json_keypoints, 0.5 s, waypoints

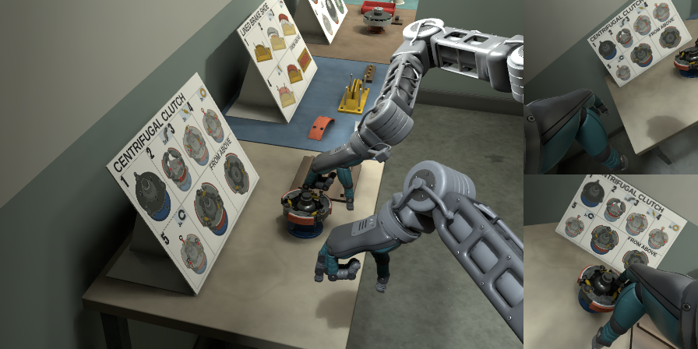R 446 -235 59, 7 8 -99, 95 -30 4, 62, tips 15 -8 124, 16 95 126, 7 43 74, -10 40 66. L 469 119 160, 0 1 -100, -95 30 0, 56, tips 15 2 124, 15 -95 126, 6 -43 74, -10 -40 66. Base. Camera 656 793 802, -6 -84 -55, -100 7 1
{"right": {"points": [437.3, -245.3, 178.1, 406.8, -223.0, 57.1, 484.9, -247.8, 60.6], "thumb": [15.0, -7.7, 124.0], "index": [15.8, 95.4, 126.2], "middle": [6.6, 43.2, 74.0], "ring": [-9.6, 39.8, 66.1]}, "left": {"points": [469.5, 118.1, 279.6, 433.2, 130.1, 159.7, 505.6, 107.3, 159.5], "thumb": [15.3, 1.7, 124.0], "index": [14.9, -95.0, 125.6], "middle": [6.2, -43.5, 74.4], "ring": [-9.8, -40.2, 66.1]}, "base": [0.0, 0.0, 0.000]}

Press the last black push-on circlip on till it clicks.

{"right": {"points": [438.1, -224.8, 174.9, 414.1, -206.5, 52.0, 482.2, -248.2, 58.6], "thumb": [15.0, -7.6, 124.0], "index": [12.0, 91.4, 126.2], "middle": [6.6, 43.2, 74.2], "ring": [-9.6, 39.8, 66.2]}, "left": {"points": [469.2, 117.1, 279.4, 432.8, 129.0, 159.5, 505.2, 106.2, 159.3], "middle": [6.3, -43.5, 74.5], "ring": [-9.8, -40.2, 65.8]}, "base": [0.1, 0.0, 0.000]}
